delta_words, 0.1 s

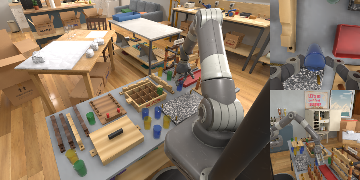R 349 701 989, 2 100 1, 81 -2 58, 43, tips 0 -35 175, 30 119 162, 0 31 178, -30 119 161. Base. Camera 784, -2 62 79, 100 3 0

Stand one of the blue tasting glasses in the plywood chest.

R up 19 near 1 close 15t500515496i500492506m500479493r500492506 B500500500
